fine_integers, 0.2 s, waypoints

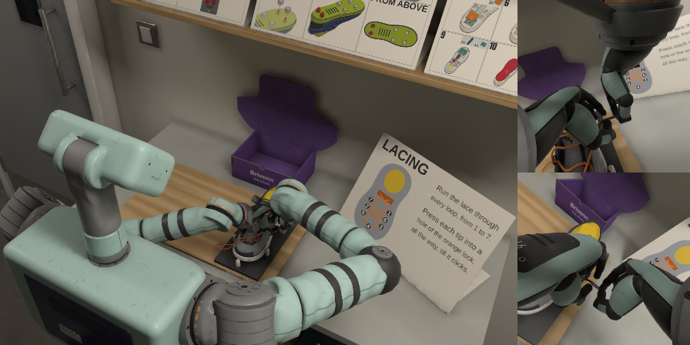R 490 -88 126, -20 15 -97, 98 -3 -20, 0, tips 15 33 90, 16 43 91, 6 37 53. L 494 -68 129, 23 -51 -83, -97 -4 -24, 3, tips 14 -28 90, 15 -51 92, 6 -36 60. Base. Camera -366 -492 1150, 66 37 -65, 49 -87 0
49048,-8805,12575,-20964,-19999,595,0,1476,3299,8988,1613,4301,9117,553,3743,5274,49443,-6848,12916,19717,-20184,8114,335,1446,-2762,9045,1512,-5089,9208,565,-3625,6008,0,0,0

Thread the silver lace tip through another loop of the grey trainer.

49048,-8790,12581,-20965,-19998,598,35,1536,3705,8670,1698,3850,8856,553,3746,5264,49448,-5703,13659,19720,-20186,8115,350,1448,-2775,9046,1433,-5147,9198,565,-3662,6164,-1,-8,1
